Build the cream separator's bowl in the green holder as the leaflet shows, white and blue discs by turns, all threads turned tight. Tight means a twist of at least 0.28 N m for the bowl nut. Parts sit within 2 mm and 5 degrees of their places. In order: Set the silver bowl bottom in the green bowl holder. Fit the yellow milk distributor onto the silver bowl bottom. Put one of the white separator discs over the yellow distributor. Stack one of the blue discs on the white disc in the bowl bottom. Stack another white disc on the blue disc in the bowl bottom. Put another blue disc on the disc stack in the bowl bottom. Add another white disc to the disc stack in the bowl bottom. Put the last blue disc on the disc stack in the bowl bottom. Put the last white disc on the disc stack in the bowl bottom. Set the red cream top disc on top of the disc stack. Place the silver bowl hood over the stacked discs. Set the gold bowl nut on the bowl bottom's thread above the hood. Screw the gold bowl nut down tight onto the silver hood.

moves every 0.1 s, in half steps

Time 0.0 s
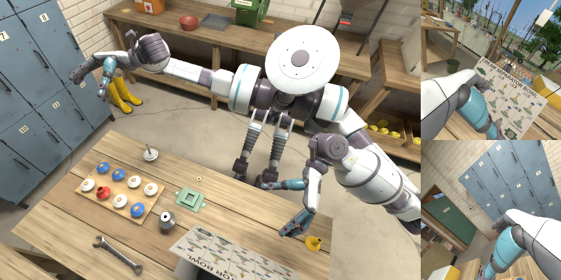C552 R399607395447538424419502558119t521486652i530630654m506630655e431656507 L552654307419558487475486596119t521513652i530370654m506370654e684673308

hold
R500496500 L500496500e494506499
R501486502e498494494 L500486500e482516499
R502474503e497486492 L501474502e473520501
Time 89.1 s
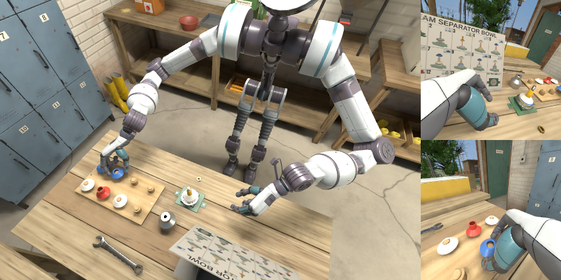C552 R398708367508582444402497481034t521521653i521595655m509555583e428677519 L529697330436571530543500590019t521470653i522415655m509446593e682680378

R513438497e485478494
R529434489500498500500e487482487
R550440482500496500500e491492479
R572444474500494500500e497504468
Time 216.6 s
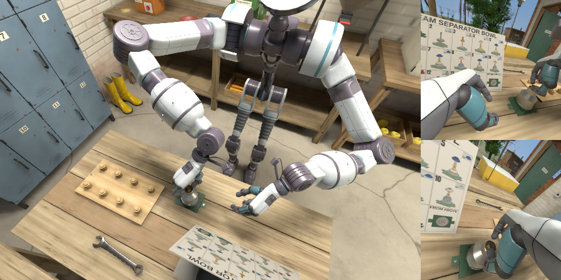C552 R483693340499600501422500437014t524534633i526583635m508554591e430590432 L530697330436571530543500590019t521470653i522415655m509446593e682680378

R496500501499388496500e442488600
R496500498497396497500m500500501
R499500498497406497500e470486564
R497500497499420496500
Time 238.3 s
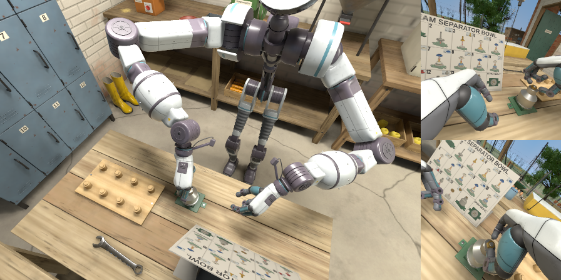C552 R482693340500600500483500401014t524534633i526583635m509554593e418597452 L529697330436571530543500590019t521470653i522415655m509446593e682680378

R500500500500498500500
hold
hold
hold
R500500500500506500500t500503500i501497500
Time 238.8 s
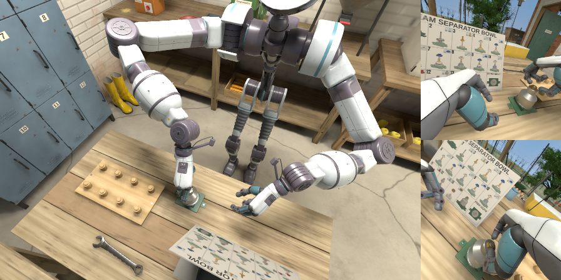C552 R482693340500600500484500401014t524534633i526583635m509554593e418597452 L529697330436571530543500590019t521470653i522415655m509446593e682680378

R500500500500510500500t500504500i501495500
R501500502500508500500t500504500
Ri500495500
R500502500t500502500i500495500
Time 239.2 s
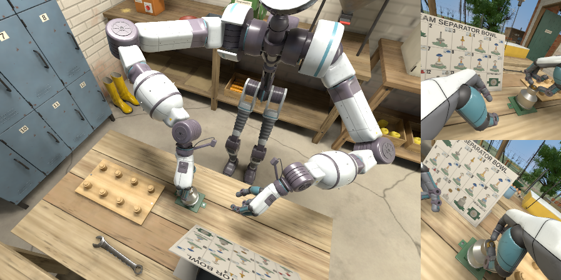C552 R483692340500600500479500402007t524538633i526577635m509554593e418598452 L530697330436571530543500590019t521470653i522415655m509446593e682680378

Ri501495500
Rt500502500i500501500
Rt500503500
Rt500504500
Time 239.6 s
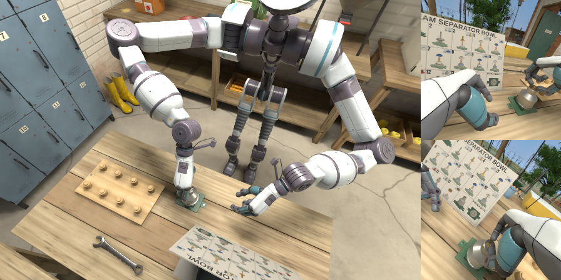C552 R483693340500600500479500402004t524541634i527577635m509554593e418598451 L529697330436571530543500590019t521470653i522415655m509446593e682680378

Rt500504500
Rt500502498i500496498m500500499
Rm500500498
Rm500500497
Rt500503499m500500497
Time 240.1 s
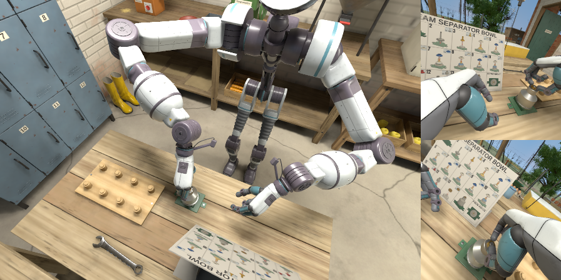C552 R482693340500600500479500402003t524542633i527576635m509554591e418598451 L529697330436571530543500590019t521470653i522415655m509446593e682680378

Ri501496499
Rt501504499i501495499m500500498
Rt501505498i501495498m500500498
Rt501506498i501494498
Rt501507497i501493497
Rm500500499
R500500500500502500500t501508497i501492497
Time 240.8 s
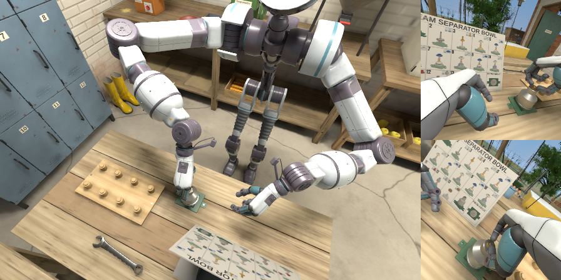C552 R482693340500600500479500402003t524542633i527575635m509554587e418598451 L529697330436571530543500590019t521470653i522415655m509446593e682680378

R500500500500506500500
R500500500500512500500t501509496i502491496m500500499
R500502500501514502500t501510495i502490495e505496488
R501502502501516502500
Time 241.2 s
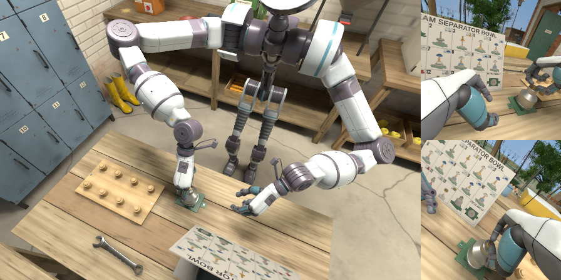C552 R482693340500600500473500404003t524542633i527575636m509555586e418598450 L529697330436571530543500590019t521470653i522415655m509446593e682680378

R501502502500516500500t502511495i502489495m500500499
R500502500500516500500
R500502500500514500500t503512494i502488494m500500498
R501502502500514500500
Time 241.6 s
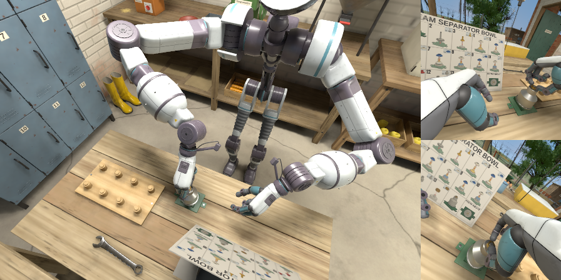C552 R482693340500600500463500407003t524542633i528575636m509555585e419598448 L529697330436571530543500590019t521470653i522415655m509446593e682680378

Rt502514494i501487494
hold
Ri502486493m500500499
R500502500t503515493i503485492
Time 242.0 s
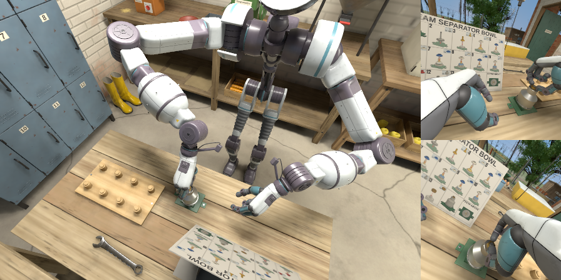C552 R483692340501600500459500409003t523542634i526575636m509555584e420599447 L530697330436571530543500590019t521470653i522415655m509446593e682680378

hold
R500502500501502502500t503516492i503484491m500500499
R500502500501508502500
R500502500500510500500
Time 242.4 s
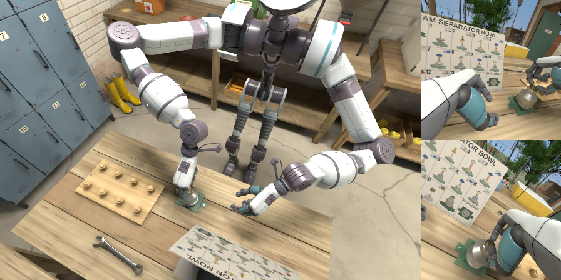C552 R483692340500600501457500410002t524542634i527575636m509555583e420598447 L529697330436571530543500590019t521470653i522415655m509446593e682680378

R500502500500510500500t503517491i502483490m500501499e505496491
R500502500500508500500
Rt504519491i504482490m500500499
R500502500500502500500
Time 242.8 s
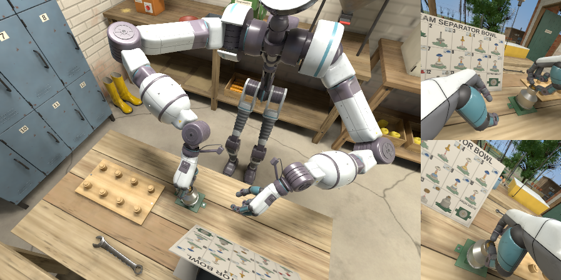C552 R483692340500600500452500412003t523542634i526575636m509555582e421598445 L530697330436571530543500590019t521470653i522415655m509446593e682680377

Rt504520490i504481489m500500499
hold
Rt503520489i501480488m500500499
hold
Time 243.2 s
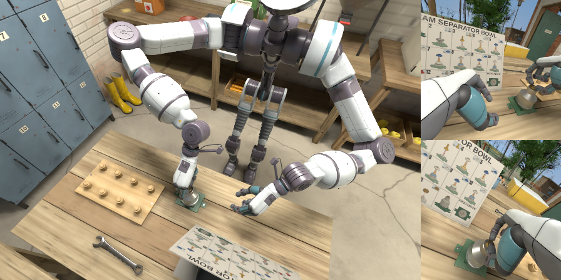C552 R482692340500600500452500412002t525543634i529575636m509555581e421598445 L529697330436571530543500590019t521470653i522415655m509446593e682680378

R502502499500504500500t504521488i502479487m500500499
R500502500500508500500
R500502500500512500500
R500502500500512500500
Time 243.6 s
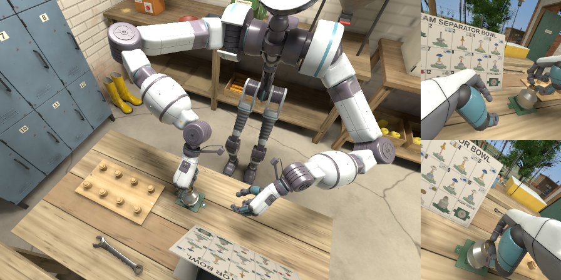C552 R483692340501600500448501415003t524542634i526576636m509555580e421598444 L530697330436571530543500590019t521470653i522415655m509446593e682680378

hold
hold
Rt504517491i504483490m500500499
Rt501506497i501494497
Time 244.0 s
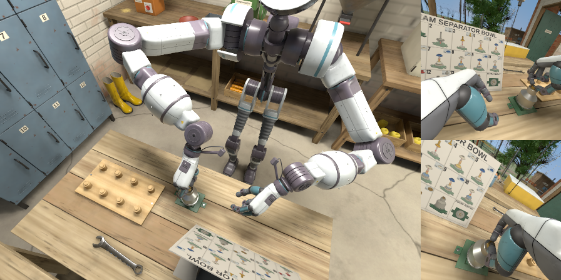C552 R483692340501600500445501416003t524542634i527576636m509555580e422599444 L530697330436571530543500590019t521470653i522415655m509446593e682680377

Rt500499500i499500500m500500501
Ri499501500m500500501
Rt500498500i500501500
Ri500502500
